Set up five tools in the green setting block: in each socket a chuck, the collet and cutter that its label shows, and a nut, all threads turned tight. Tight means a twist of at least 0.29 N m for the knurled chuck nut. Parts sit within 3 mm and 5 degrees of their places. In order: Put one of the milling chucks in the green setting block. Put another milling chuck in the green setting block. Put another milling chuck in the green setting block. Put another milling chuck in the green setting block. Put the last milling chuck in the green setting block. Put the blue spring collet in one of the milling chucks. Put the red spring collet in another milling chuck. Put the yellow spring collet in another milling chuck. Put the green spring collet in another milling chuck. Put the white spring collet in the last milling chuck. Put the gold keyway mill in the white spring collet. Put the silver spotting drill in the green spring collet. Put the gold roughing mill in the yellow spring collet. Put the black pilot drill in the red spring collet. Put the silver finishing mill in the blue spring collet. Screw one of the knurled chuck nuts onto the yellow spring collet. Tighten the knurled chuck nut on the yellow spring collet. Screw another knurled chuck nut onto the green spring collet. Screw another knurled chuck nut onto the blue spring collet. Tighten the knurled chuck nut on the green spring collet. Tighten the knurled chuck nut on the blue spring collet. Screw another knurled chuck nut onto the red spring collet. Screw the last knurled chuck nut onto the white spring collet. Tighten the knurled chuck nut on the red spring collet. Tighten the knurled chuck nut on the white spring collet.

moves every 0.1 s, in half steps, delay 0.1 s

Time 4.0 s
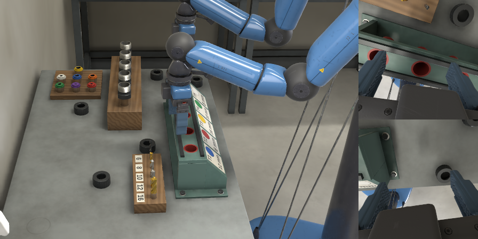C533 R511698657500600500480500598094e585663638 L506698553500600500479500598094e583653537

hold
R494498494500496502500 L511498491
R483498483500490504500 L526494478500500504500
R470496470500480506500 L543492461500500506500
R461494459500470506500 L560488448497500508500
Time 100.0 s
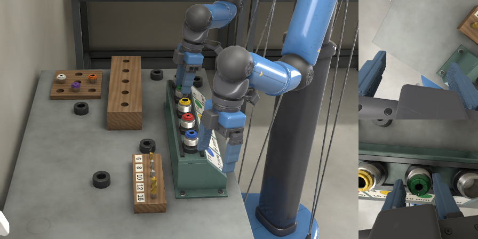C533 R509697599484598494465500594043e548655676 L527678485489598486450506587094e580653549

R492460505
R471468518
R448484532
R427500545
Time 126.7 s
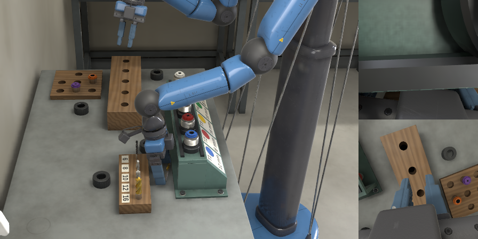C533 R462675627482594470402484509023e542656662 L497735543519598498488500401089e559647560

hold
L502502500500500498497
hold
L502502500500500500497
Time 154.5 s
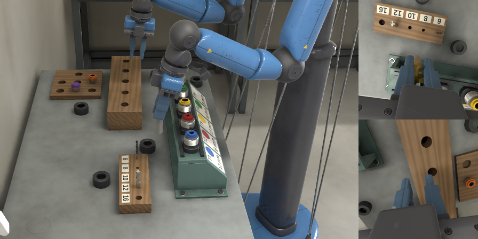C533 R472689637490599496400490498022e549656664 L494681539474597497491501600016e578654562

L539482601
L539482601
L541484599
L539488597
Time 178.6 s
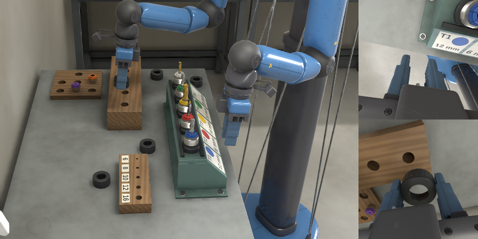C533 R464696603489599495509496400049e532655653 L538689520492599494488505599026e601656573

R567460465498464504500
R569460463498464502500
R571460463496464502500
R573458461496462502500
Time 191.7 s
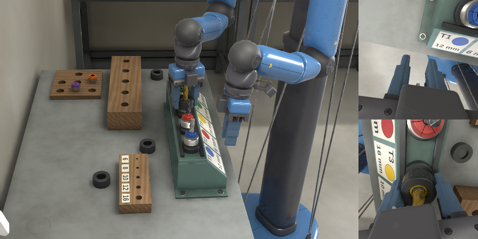C533 R511699578500600500403500474049e539656652 L539689520492599494488505599026e601656573

R500500500500608500500
R500500500500610500500
R500500500500610500500
R500500500500608500500
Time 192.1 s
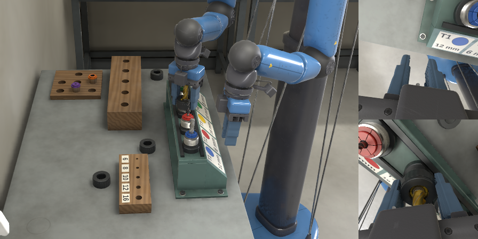C533 R511699578500600500416500554049e539656652 L539689520492599494488505599026e601656573

R500500500500608500500
R500500500500608500500
R500500500500610500500
R500500500500610500500
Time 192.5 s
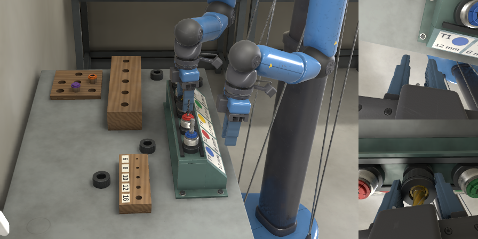C533 R511699578500600500483500599049e539656652 L539689520492599494488505599026e601656573

R500500500500608500500
R500500500500608502500
R500500500500610502500
R500500500500610500500
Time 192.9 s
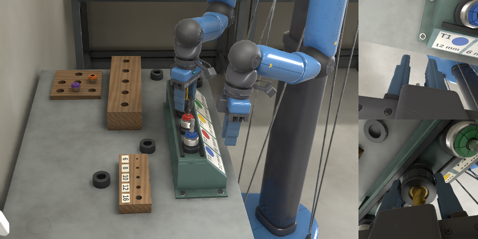C533 R511699578500600500562500578049e539656652 L538689520492599494488505599026e601656573

R500500500500608500500
R500500500500608502500
R500500500500602500510
R500500500500564500507
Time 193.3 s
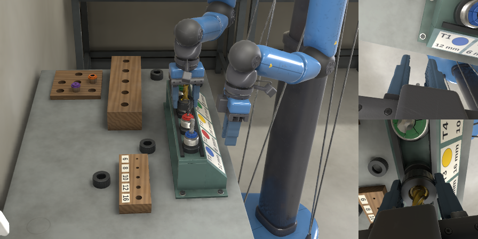C533 R511699578500600500600500507049e539656652 L539689520492599494488505599026e601656573

R500500500500516502500
R500500500500458502500
R500500500500412500500
R500500500500394500500
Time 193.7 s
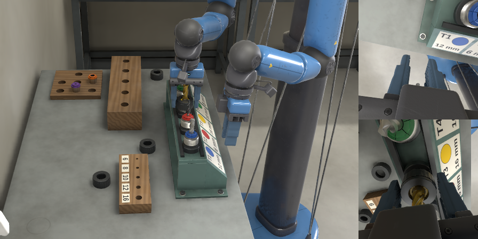C533 R511699578500600500599500512056e539656652 L539689520492599494488505599026e601656573

R500500500500392500500
R500500502502392500500
R500500502502392500500
R500498500500390500500
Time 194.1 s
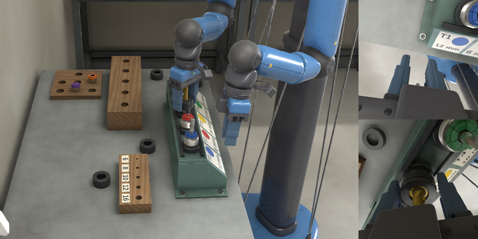C533 R511699579500600500558500581056e539656652 L538689520492599494488505599026e601656573

R500498500500390500500
R500500500500392500500
R502500500500392498500
R500500500502392500500
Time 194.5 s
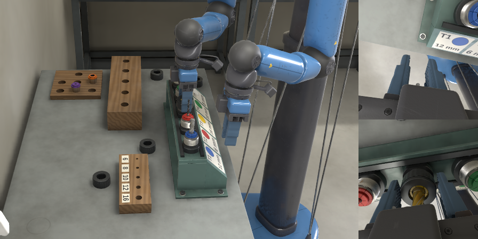C533 R511699578500600500478500598056e539656652 L538689520492599494488505599026e601656573

R500500500500392500500
R500500500500392500500
R500500500500390500500
R500498500500390500500
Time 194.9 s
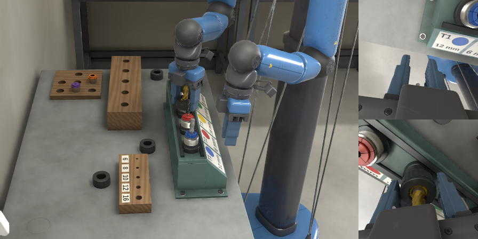C533 R511699578500600500413500549056e539656652 L538689520492599494488505599026e601656573

R500498500500392500500
R500500500500392500500
R500500500502392500500
R500500500502390500500
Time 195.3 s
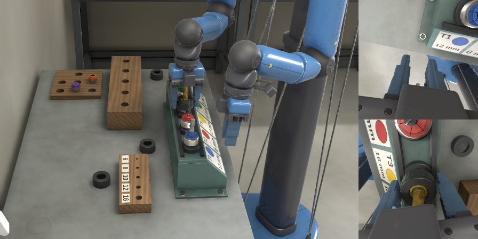C533 R511699578500600500405500469056e539656652 L538689520492599494488505599026e601656573

R502500500500390500500
R502500500500392500500
R500498500500398500483
R500498500500436500500
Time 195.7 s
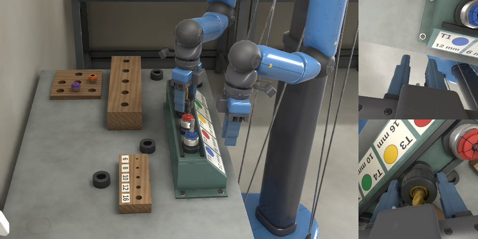C533 R512699578500600500459500409056e539656652 L538689520492599494488505599026e601656573

R500500500500478500500
R500500500500496500500
hold
hold
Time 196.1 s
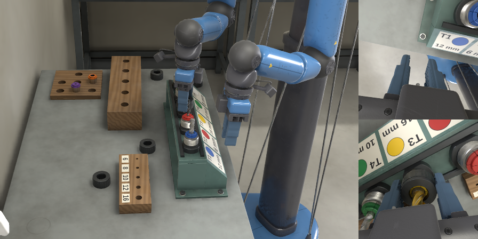C533 R511699578500600500477500403050e539656652 L538689520492599494488505599026e601656573

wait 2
R500500500500546500500
R500500500500594500500
R500500500500608500500
R500500502500608500500
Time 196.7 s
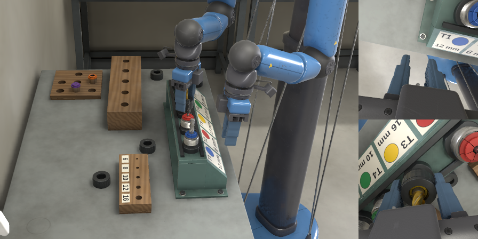C533 R511699578500600500445500416050e539656652 L539689520492599494488505599026e601656573

R500500502500608500500
R500500502500608502500
R500500502500610502500
R500500502500610502500
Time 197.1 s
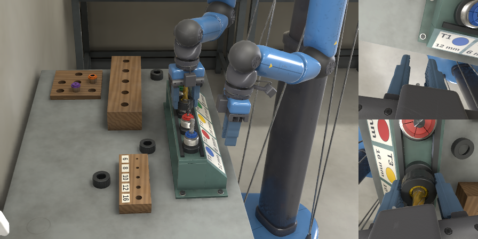C533 R511699578500600500401500484050e539656652 L539689520492599494488505599026e601656573

R500500502500610502500
R500500502500608502500
R500500502500608502500
R500500502500610502500
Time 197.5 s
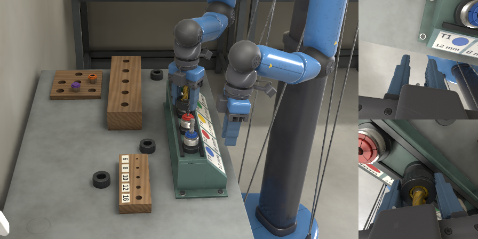C533 R511699578500600500422500562050e539656652 L538689520492599494488505599026e601656573

R500500500500610502500
R502500500500608500500
R502500500500608500500
R502500500500608500500
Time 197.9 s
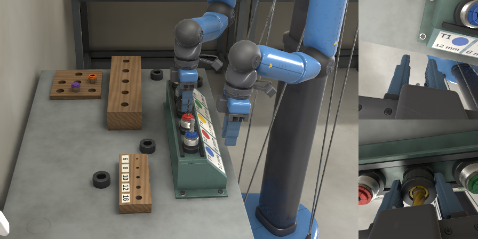C533 R511699578500600500494500600050e539656652 L538689520492599494488505599026e601656573

R500500500500608500500
R500500500500610500500
R500500500500610500500
R500500500500610500500
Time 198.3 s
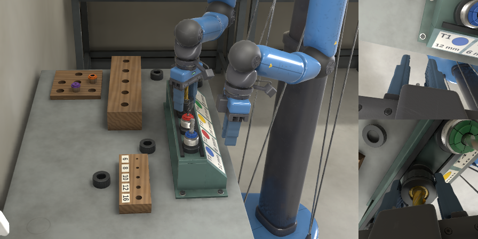C533 R511699578500600500570500571050e539656652 L539689520492599494488505599026e601656573

R500500500500608500500
R500500500500602500510
R500500500500564500507
R500500500500516500500
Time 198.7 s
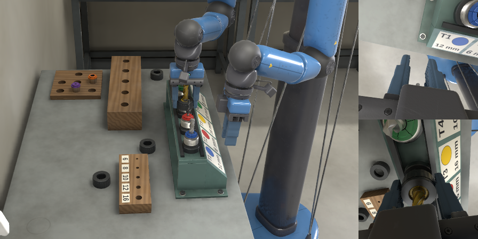C533 R511699578500600500600500498050e539656652 L539689520492599494488505599026e601656573

R500500500500458500500
R500498500500412500500
R500498500500394500500
R500500500500392500500
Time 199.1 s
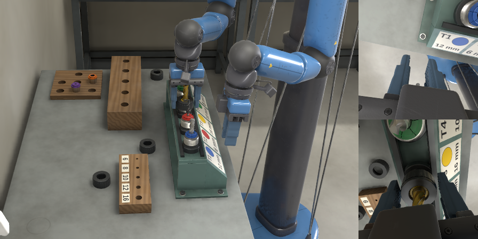C533 R511699578500600500597500522056e539656652 L538689520492599494488505599026e601656573

R500500500500392500500
R500500500500392500500
R500500500500390500500
R500500500502390500500
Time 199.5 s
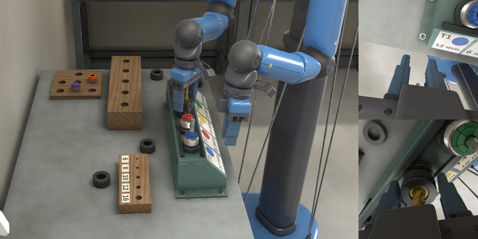C533 R511699578500600500549500587057e539656652 L539689520492599494488505599026e601656573

R500500500502392500500
R500498500500392500500
R500498502500392500500
R500500502500392500500
